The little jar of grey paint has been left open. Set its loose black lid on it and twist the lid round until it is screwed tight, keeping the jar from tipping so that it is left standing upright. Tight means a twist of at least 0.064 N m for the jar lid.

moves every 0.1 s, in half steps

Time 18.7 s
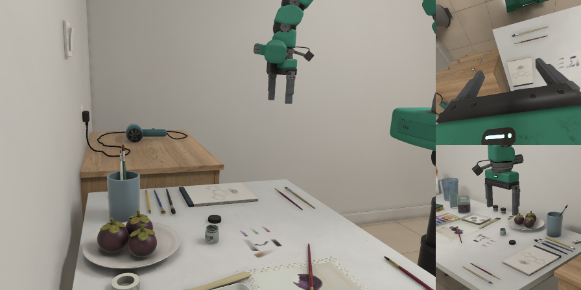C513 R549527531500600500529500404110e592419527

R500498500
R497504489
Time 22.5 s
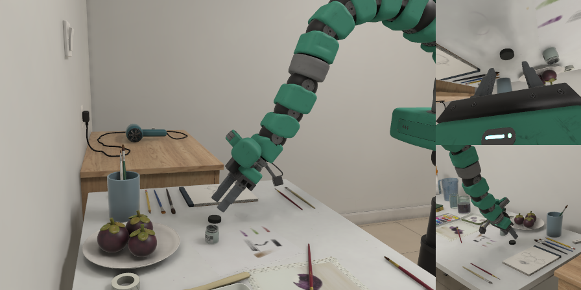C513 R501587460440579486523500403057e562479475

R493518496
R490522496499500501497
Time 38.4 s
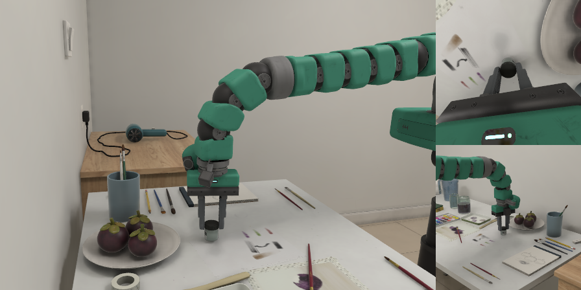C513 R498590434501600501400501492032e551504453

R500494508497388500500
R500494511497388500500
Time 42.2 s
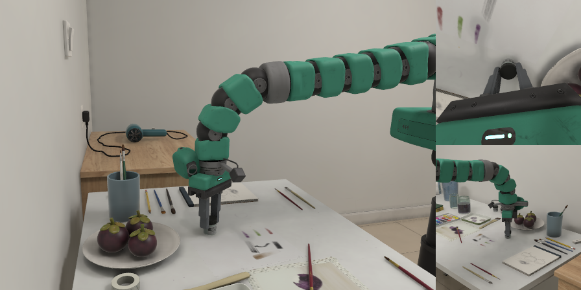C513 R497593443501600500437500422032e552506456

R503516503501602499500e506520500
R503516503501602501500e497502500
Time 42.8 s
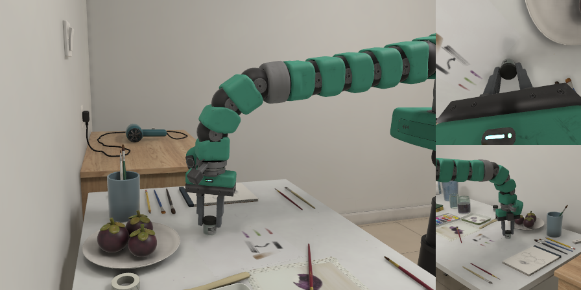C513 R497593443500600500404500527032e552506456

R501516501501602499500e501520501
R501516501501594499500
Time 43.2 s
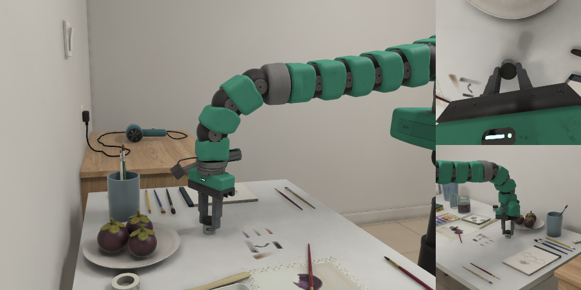C513 R497593443500600500431500572032e553508455

R503514503
R500498500500500500500
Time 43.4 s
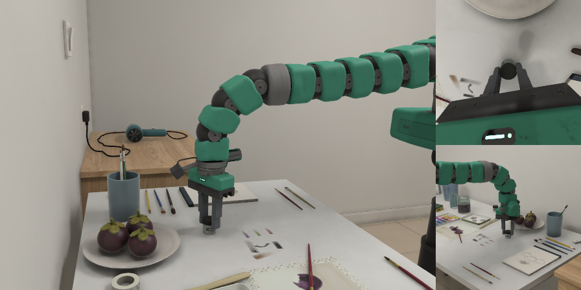C513 R497593443501600500431500573032e553508456

hold
hold
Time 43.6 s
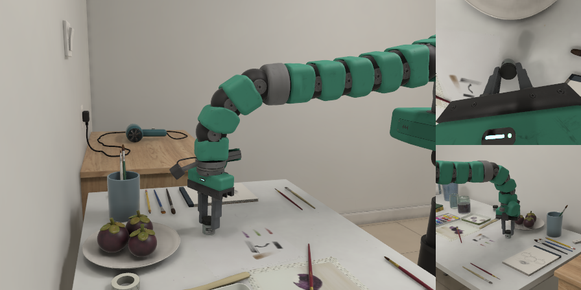C513 R497593443501600500431500572032e553508455

hold
hold
R501498501500500500510
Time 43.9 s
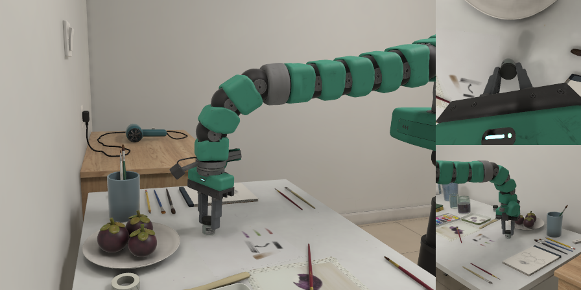C513 R497593443501600500431500572032e553508455

R501498501500500500505e499496501
Re497490503
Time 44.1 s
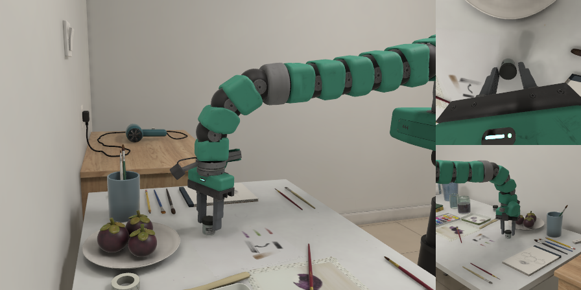C513 R497593443501600500431500572042e552507456

hold
hold
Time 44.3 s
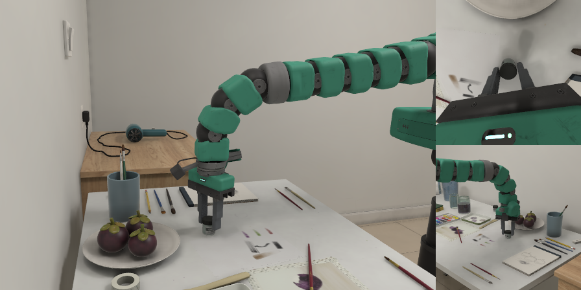C513 R497593443501600500431500572037e552506456

hold
R501496499500500500529
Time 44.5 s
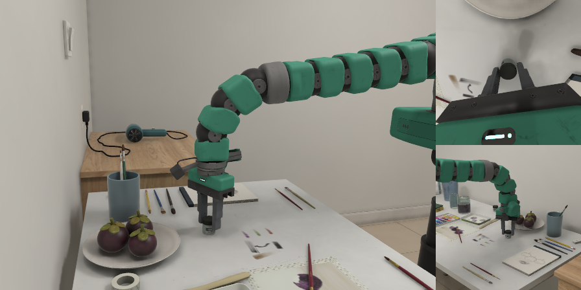C513 R497593443501600500431500572037e552506456

hold
R500496500
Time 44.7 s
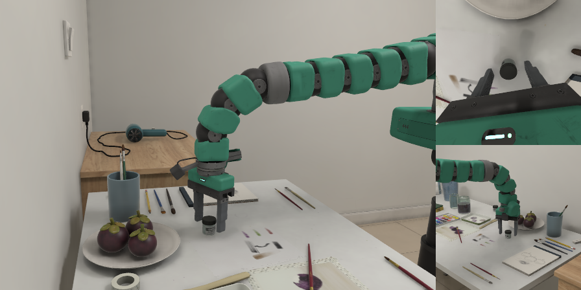C513 R497593443501600500431500572066e552506456

hold
R501492501500500500504
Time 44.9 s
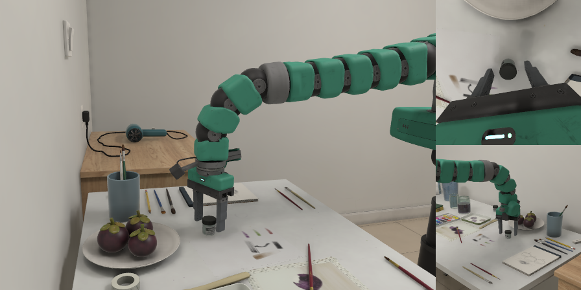C513 R497593443501600500431500572066e552507456

R503480500
R501468501501492501504
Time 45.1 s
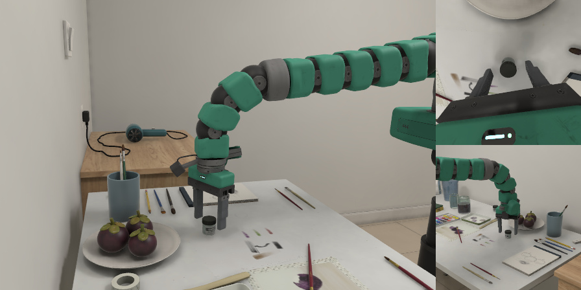C513 R497590443501600500430500572074e552505456

R500462503506470505500
R502464504512450508503
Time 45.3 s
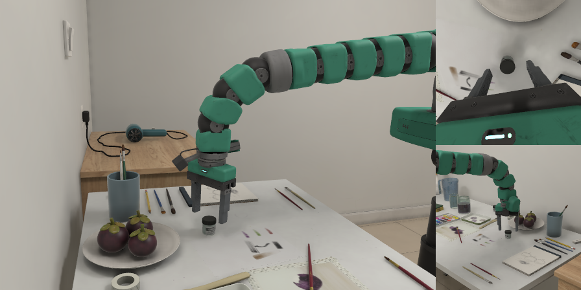C513 R497587443498600503421496561077e552499455

R504468504516438506500
R503470506517432508503
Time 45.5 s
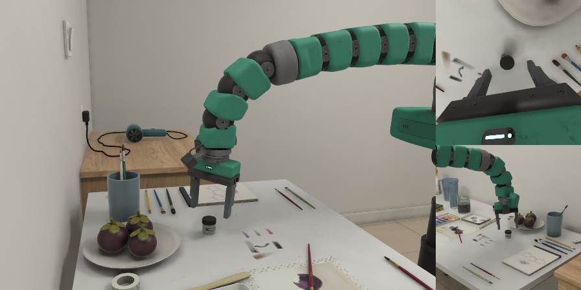C513 R497584444493599508408491539080e554493453

R502470504517428511500
R506470505517426511503
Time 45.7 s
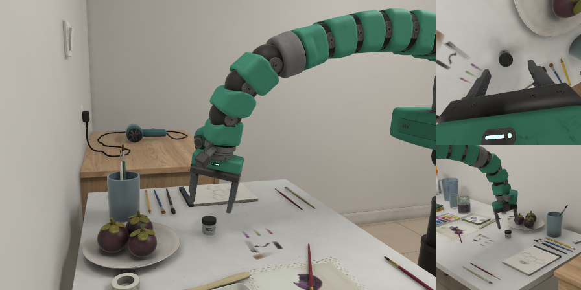C513 R498581444486598512402485511083e555486451

R506472503517424511500
R507474504519426509500
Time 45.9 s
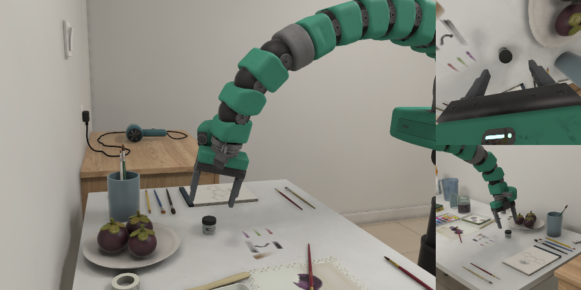C513 R498578445478597513404481481083e557480451

R507474504517424511500
R507478504517424511505
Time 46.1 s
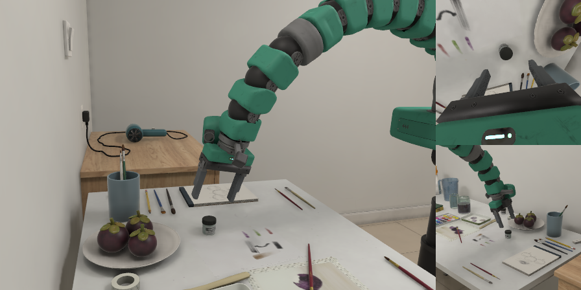C513 R498576445470595512415479452088e560474452

R509476502517424511500
R513478501517424511503
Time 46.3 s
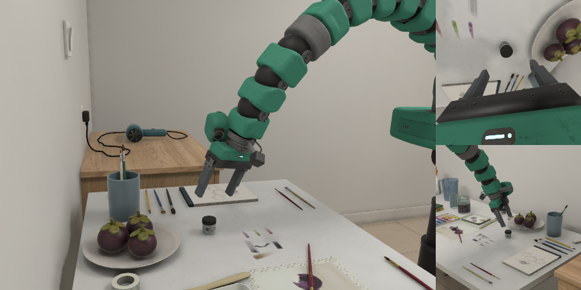C513 R500574445463592510434481428091e562470453

R513476504516426509500
R514476502516426509503
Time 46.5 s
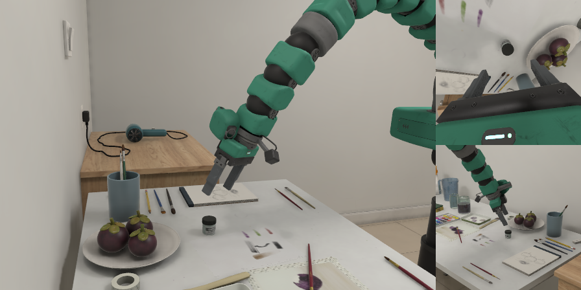C513 R501572445458591506451483414091e565466455

R517480502516426509500
R523478505517426508504
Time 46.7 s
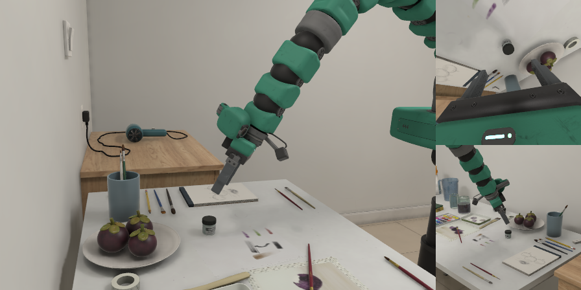C513 R502570446454589499479488403094e567463458

R523478505514432508500
R524482503513442507500
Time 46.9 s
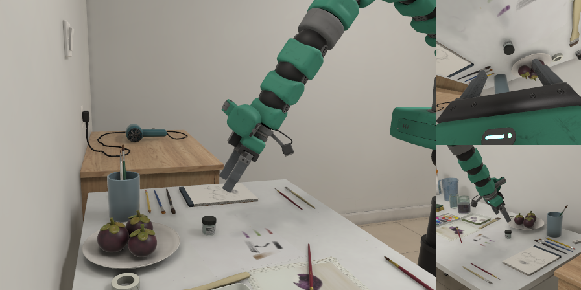C513 R506567446452587491511496401098e568460462

R524482503509454505500
R520488505506470503500
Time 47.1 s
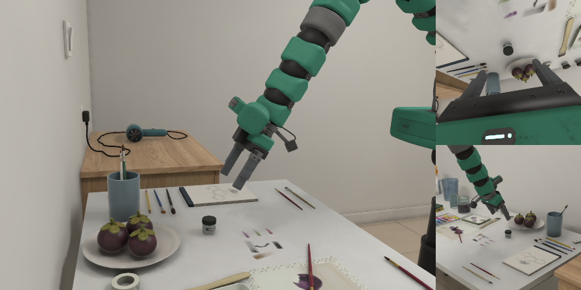C513 R508566447452586486527500404098e569458465

R509494502501486501500
R503498500500496500503
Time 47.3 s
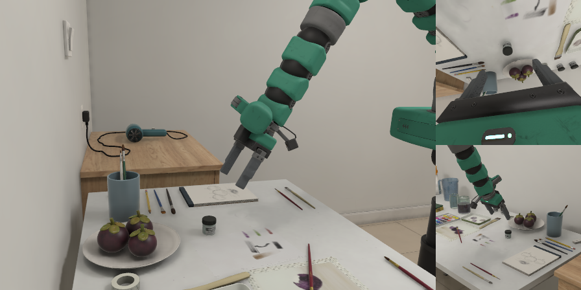C513 R509565447452586485531501405098e570457466

hold
hold
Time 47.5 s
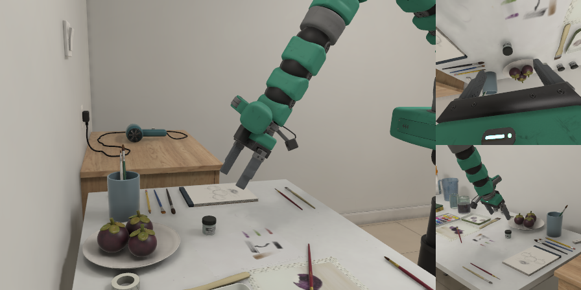C513 R509565447452586485531500405101e570457467

hold
hold
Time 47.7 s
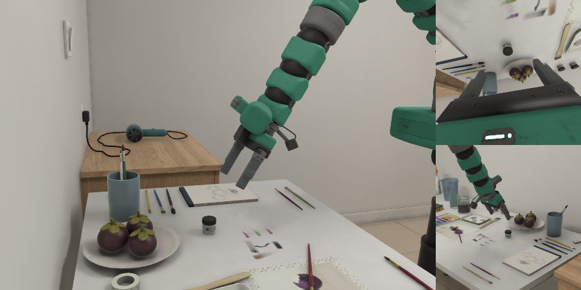C513 R509566447452586485531500405101e569457467

hold
hold
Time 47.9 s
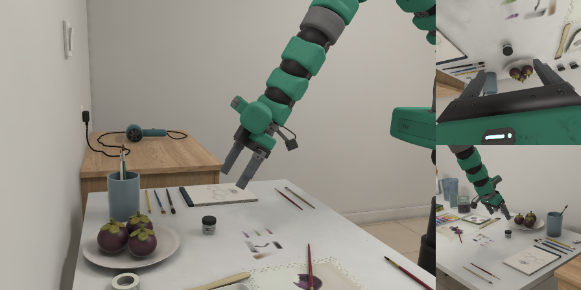C513 R509566447452586485531500405101e569457467

hold
hold
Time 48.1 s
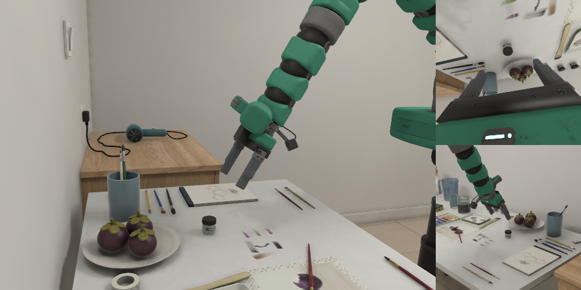C513 R509566447452586485531500405101e569457467

hold
hold
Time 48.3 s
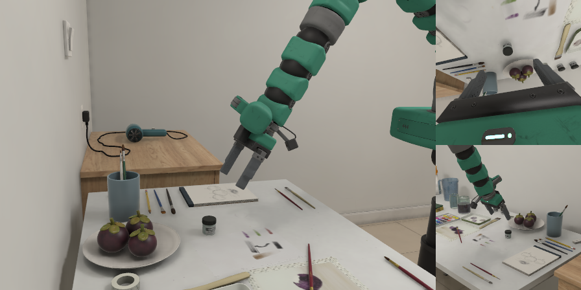C513 R509566447452586485531500405101e569457467

done
